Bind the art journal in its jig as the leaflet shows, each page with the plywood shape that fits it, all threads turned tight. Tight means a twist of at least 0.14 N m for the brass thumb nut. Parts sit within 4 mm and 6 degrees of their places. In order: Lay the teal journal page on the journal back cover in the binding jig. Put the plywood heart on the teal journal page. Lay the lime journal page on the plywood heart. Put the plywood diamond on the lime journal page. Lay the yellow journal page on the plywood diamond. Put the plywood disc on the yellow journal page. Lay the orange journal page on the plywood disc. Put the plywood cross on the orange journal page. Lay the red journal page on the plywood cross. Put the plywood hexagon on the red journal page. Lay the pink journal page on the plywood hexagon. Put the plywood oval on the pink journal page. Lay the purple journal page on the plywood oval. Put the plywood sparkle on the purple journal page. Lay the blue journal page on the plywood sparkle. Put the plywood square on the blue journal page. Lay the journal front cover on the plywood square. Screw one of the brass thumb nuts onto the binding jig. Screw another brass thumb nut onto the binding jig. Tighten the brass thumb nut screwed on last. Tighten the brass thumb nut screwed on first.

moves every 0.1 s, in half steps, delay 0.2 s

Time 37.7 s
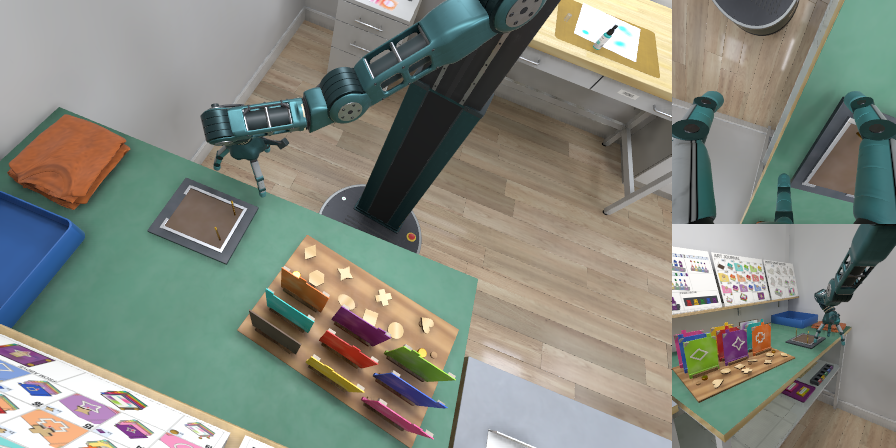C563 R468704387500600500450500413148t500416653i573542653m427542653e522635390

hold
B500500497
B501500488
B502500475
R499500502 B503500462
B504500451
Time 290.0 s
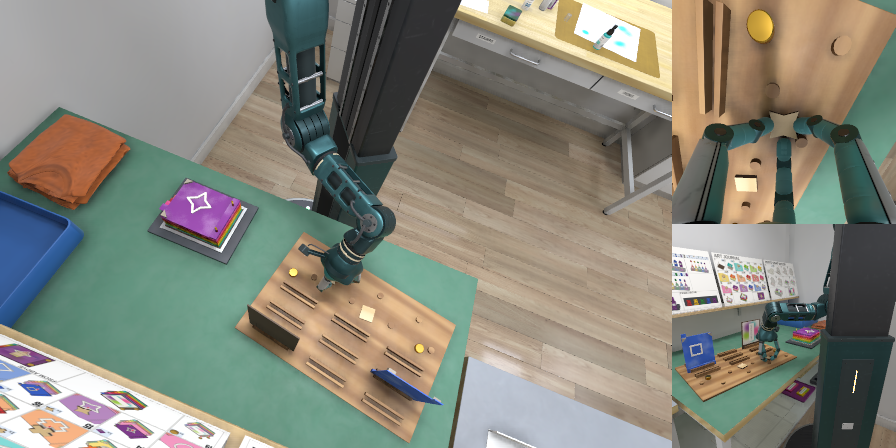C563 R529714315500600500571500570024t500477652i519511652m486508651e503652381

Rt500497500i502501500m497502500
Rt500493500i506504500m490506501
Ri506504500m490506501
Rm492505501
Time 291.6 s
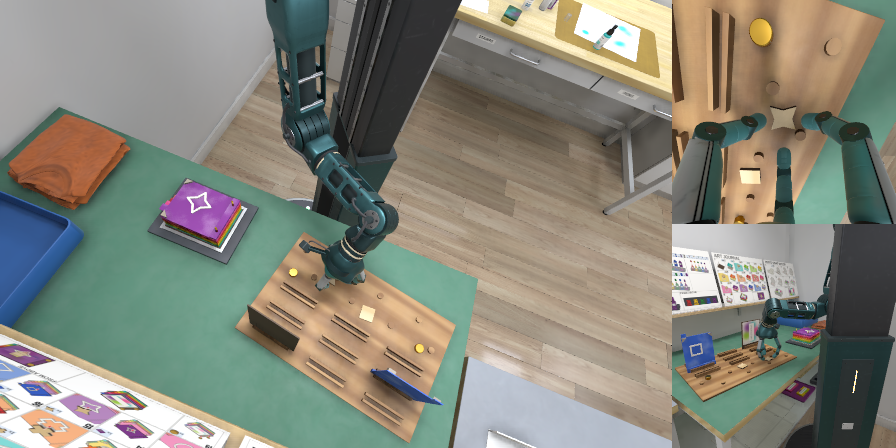C563 R528709316500600500575500566048t500467653i528516653m472516652e503652381

R485486500500528500500
R488490498500524500500
R494494500502516501500
R498496499502508501500
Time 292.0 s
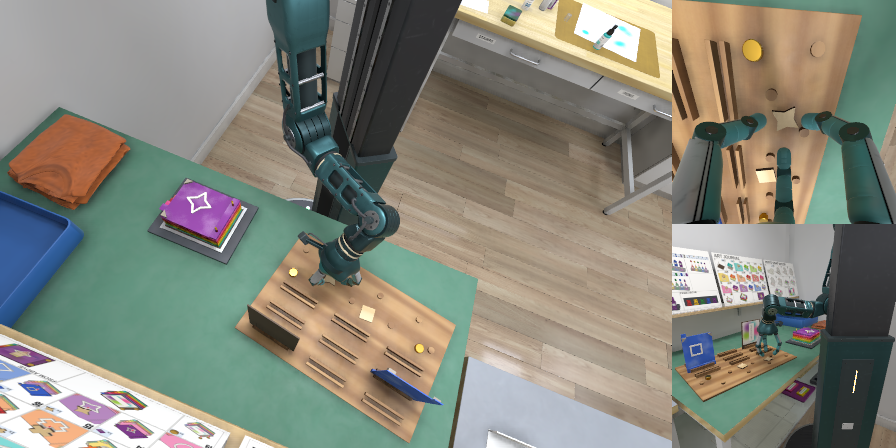C563 R526706315500600500586500551048t500467653i528516653m472516652e504651379

hold
hold
hold
hold
hold
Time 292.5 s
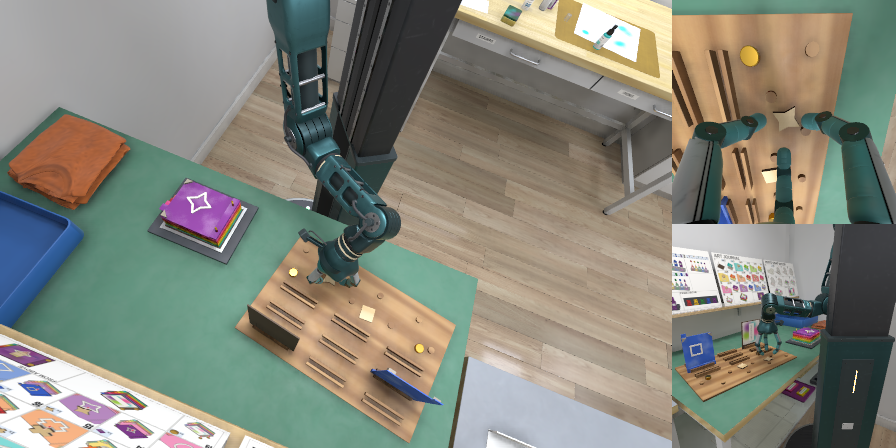C563 R526706315500600501588500548048t500467653i528516653m472516652e504651378

R498522501
R498540501498500501500t500504500i497498500m502499500
R498542501t500506500i495497500m504498500
R500530500t500506500
R500516500t500506500i495497500m504498500
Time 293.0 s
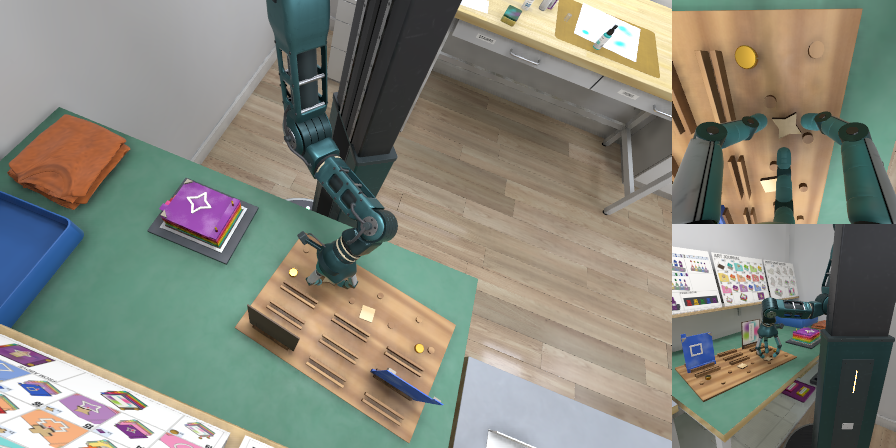C563 R525712315499600500588501548043t500471653i526515653m474515652e504651379

R500506500t500506500i495497500m504498500
Rt500506500i495497500m504498500
Rt500502499i498499499m501499500
Rt500505497i494497497m505497498
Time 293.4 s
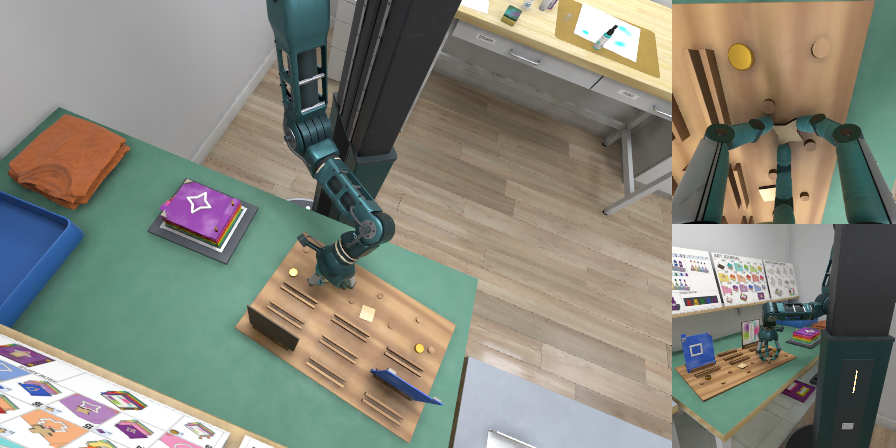C563 R525714316499600500588501548033t500477653i522513653m477513653e504651379

Rt500506497i493496496m507496497
hold
Rm505497498
Rt500502499i494497498m505497498
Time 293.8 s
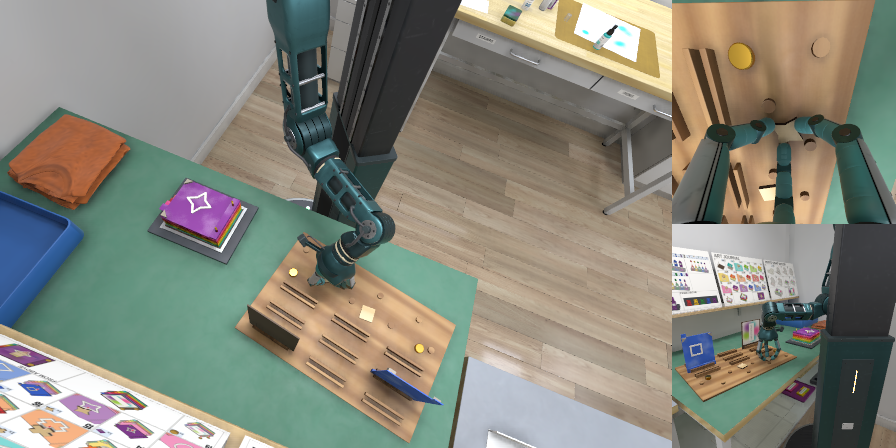C563 R525714315500600499588501548026t500481651i519511651m480512651e504651379

Rt500503499i493496498m506496498
Rt500504499i492495497m507496497
Rt500505498i491495496m508495496
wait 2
R498496499
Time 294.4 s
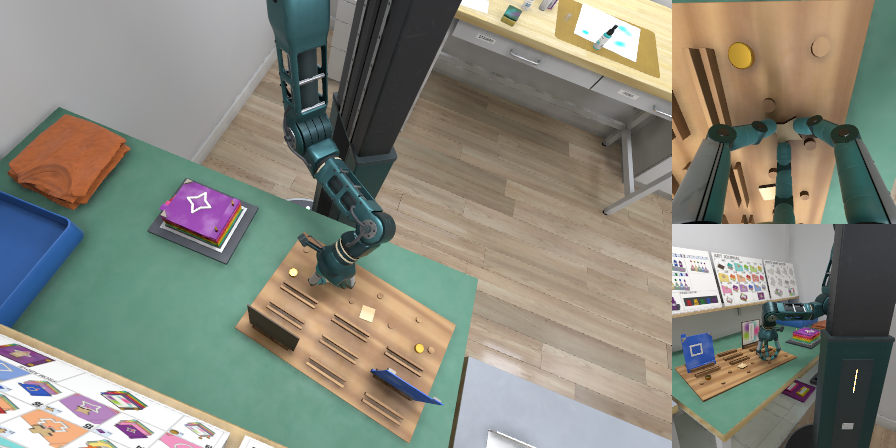C563 R525714315499600499588501548026t500481651i519511651m480511651e504651379

R498490499
R500484500
R500484500
hold
R500496500
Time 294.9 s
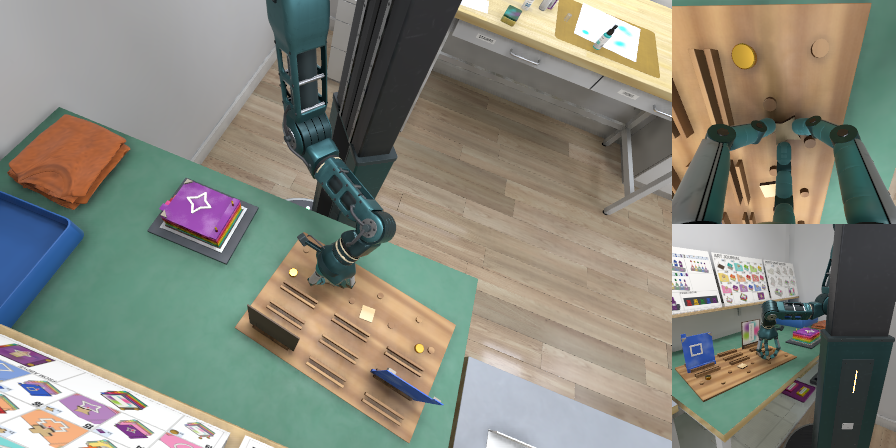C563 R525712315499600500588501548025t500479651i517510651m482511651e504651379

hold
hold
hold
R498486501
R494472505500502500500
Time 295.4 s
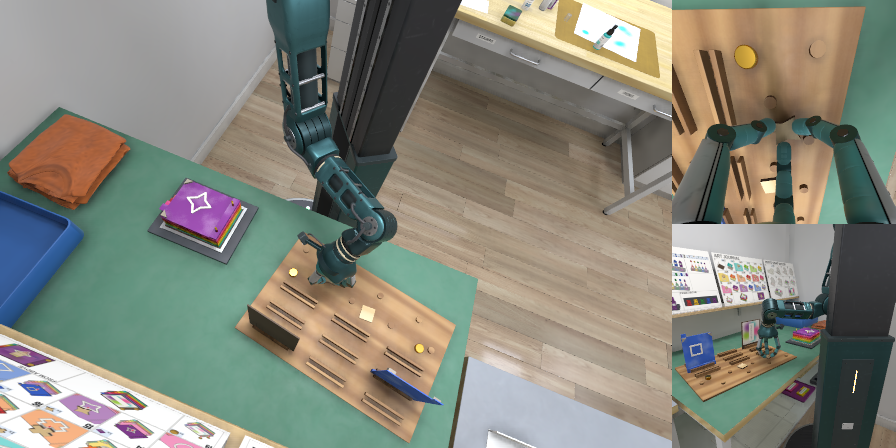C563 R525711315499600500588501548025t500479651i517510651m482511651e504651379

R478466510498510499500
R459468519498516499500
R434468530500522500500
R419468540500526500500
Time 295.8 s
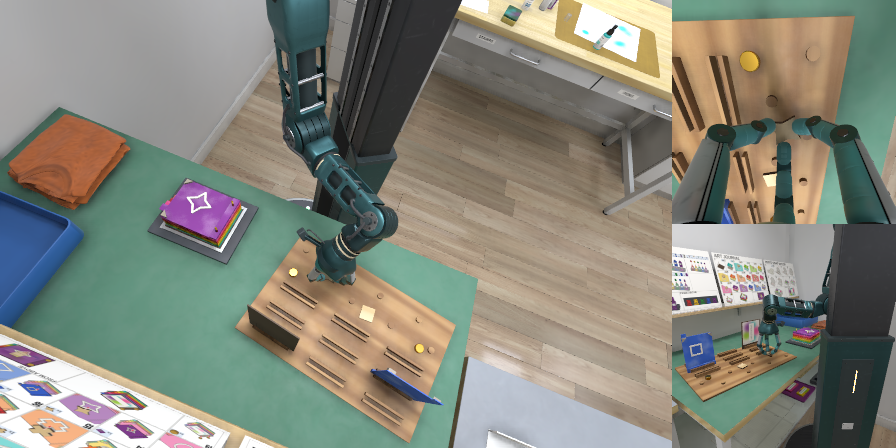C563 R522705317500600499590501544025t500479651i517510651m482511650e502652381

R409468546500526500500
R407470545499524502500
R405470544499524502500
R405472544499524502500
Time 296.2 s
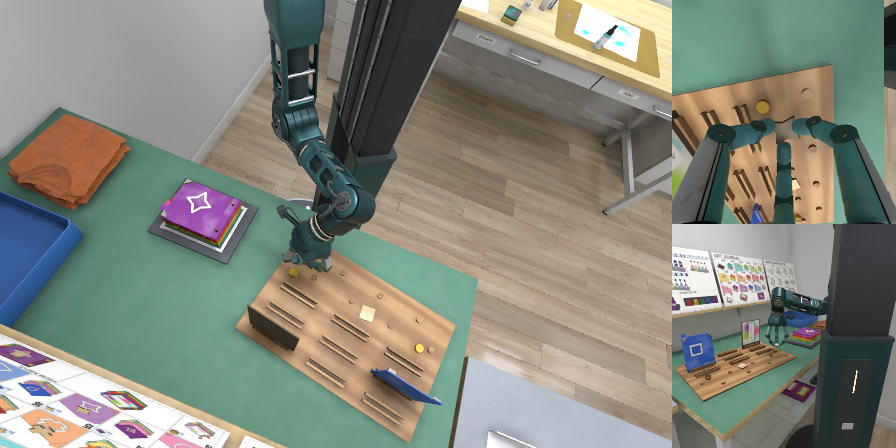C563 R506699325500600498596500528024t500479652i517510651m482511650e495653391

R407474545499524502500
R406474543501524502500
R406474543501526502500
R406474543501526502500
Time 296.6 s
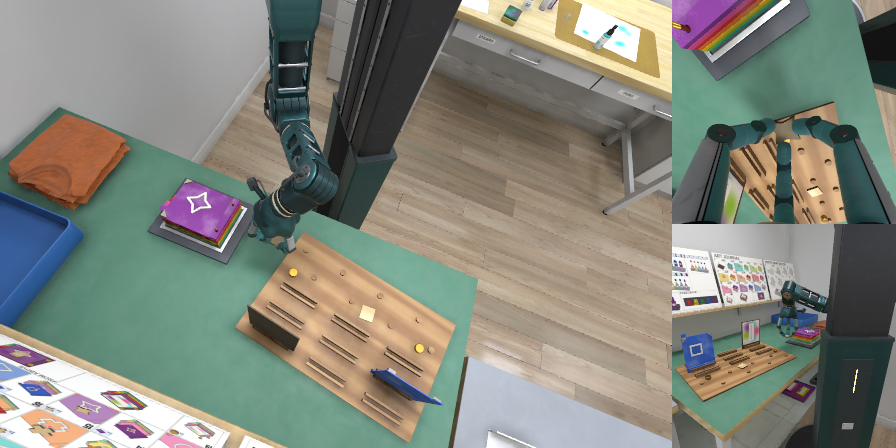C563 R486693334499600498599501511024t500479652i517510651m482511650e493653401

R405478544501526502500
R403484544501526502500
R405496546503526503500
R405510546505528504500
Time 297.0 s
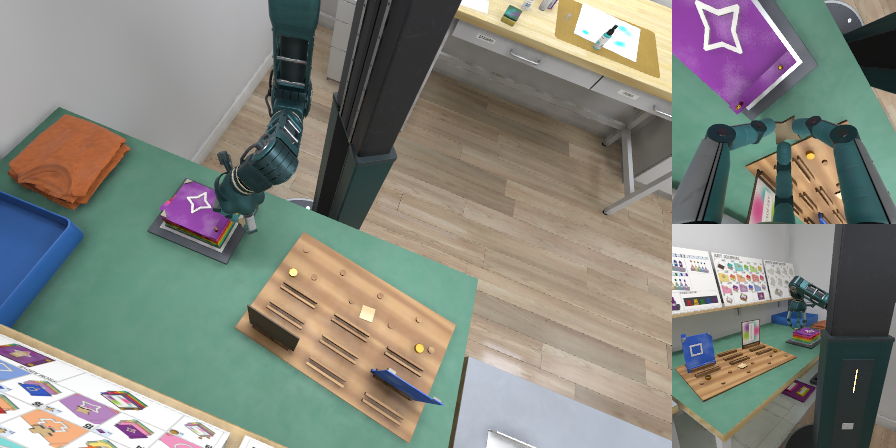C563 R467688344499600498600501492024t500479652i517510651m482511650e496653404

R411528546505528504500
R420538543504528501500
R440538532504522501500
R461530519503516503500
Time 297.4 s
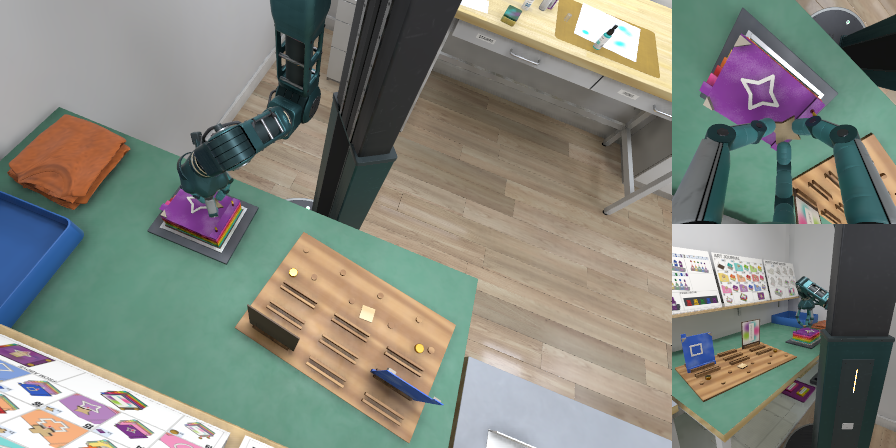C563 R448691354499600501596502473024t500479652i517510651m482511650e499653401

R481520509501510502500
R491512503
hold
hold
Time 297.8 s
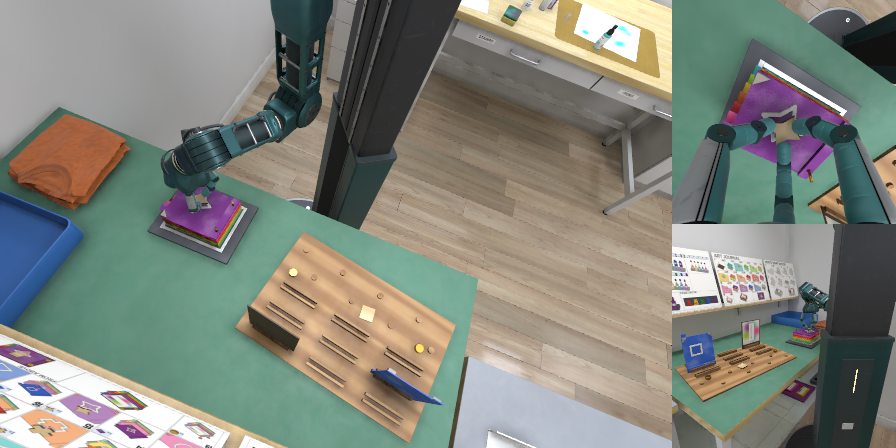C563 R441696358499600503593502463024t500479652i517510651m482511650e498653400

hold
hold
hold
R502504501501500502500
R502508499503500503500
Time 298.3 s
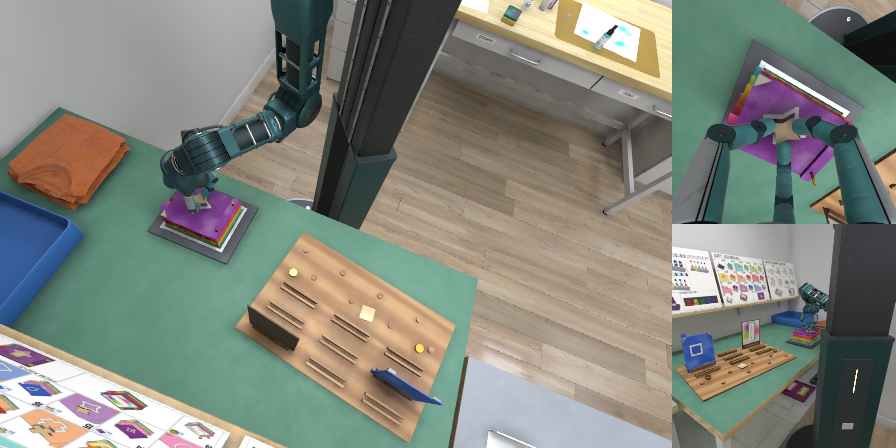C563 R440697358498600503593503463024t500479652i517510651m482511650e498653400

R502510499
R501508498
R500506500
R498506499
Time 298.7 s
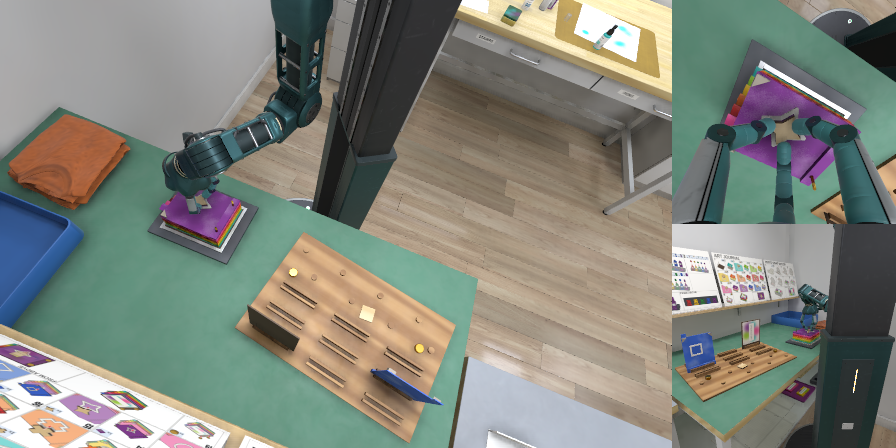C563 R441698358497600504593504463024t500479652i517510651m482511650e498653400

hold
hold
Rt500502499i498499499m502499499
Rt500494500i506503501m495503501
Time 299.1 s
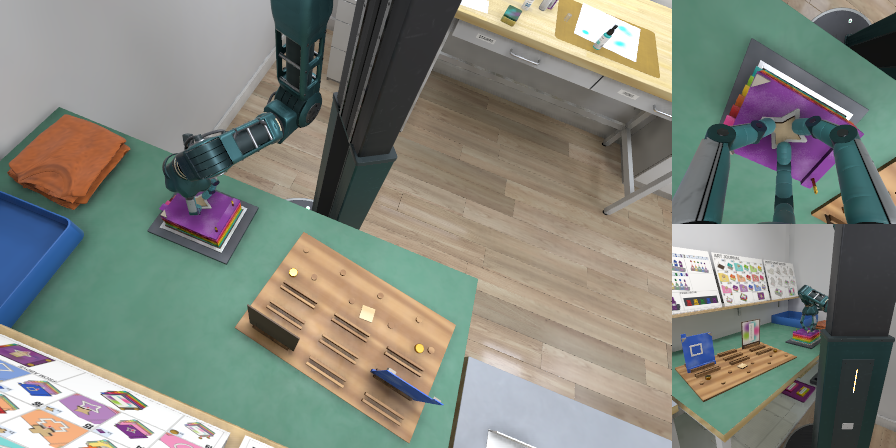C563 R441699357497600504593504463024t500479652i517510651m482511650e498653400

Rt500488501i511506502m490506502
Rt500488501i511506502m490506502
hold
Rt500498500m496502501
hold
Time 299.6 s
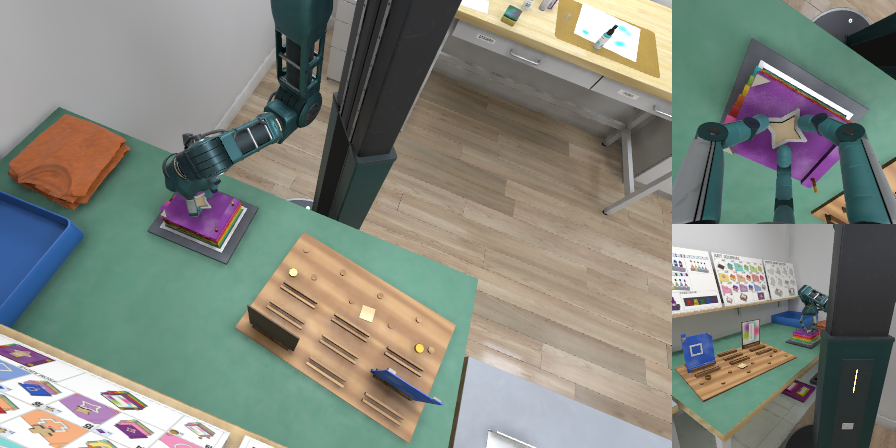C563 R441699357497600504593504463046t500468652i527515652m473515652e498653400

hold
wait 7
R502482501t500505500i495497500m505497500
R505464497498498499500t500511500m510494500
R518458482496490499500t500507500m505497500
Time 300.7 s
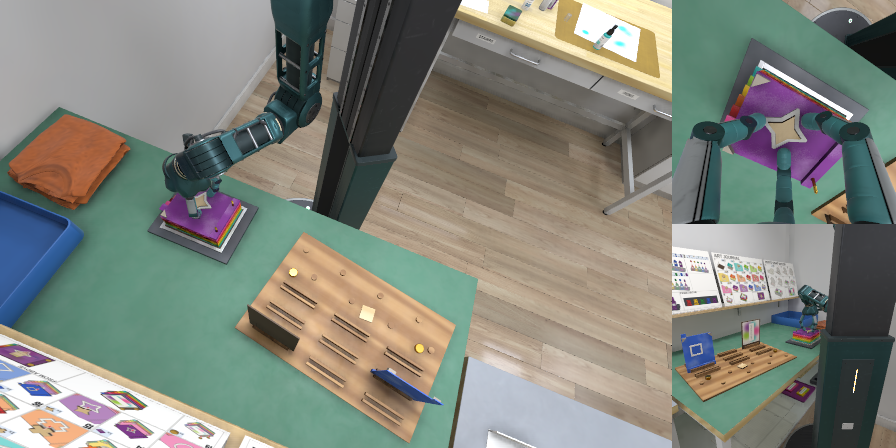C563 R441698358497600504593504463047t500468652i527516653m472516653e498653400

R536462469493482496500t500505500i495497500m505497500
R556462452491474495500t500501499i498499499m502499499
R570462440487470494500t500504499i495497498m507496498
R577466431487468494500t500501500i498499500m501499500
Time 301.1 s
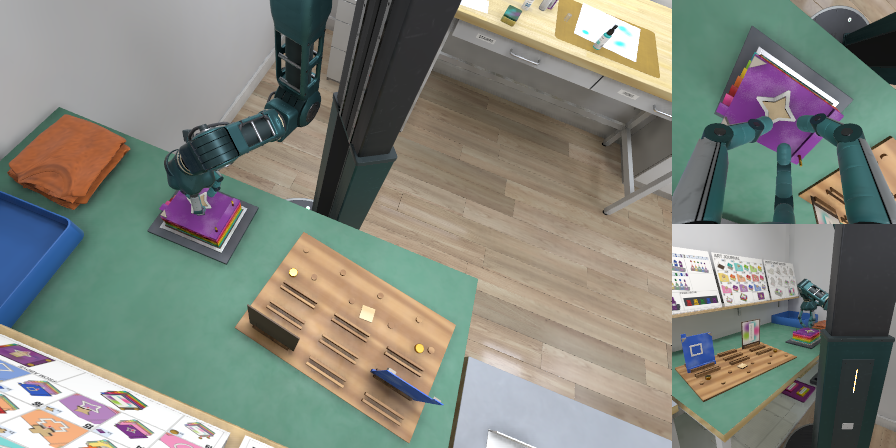C563 R448689351498600499596501473032t500476652i522512652m479512653e498653401

R580474428487470494500t500501500i498499500m502499499
R583480427490472493500t500504499i494496498m506497498
R585484425490474493500t500500501i500500501m499501501
R585484425490476493500
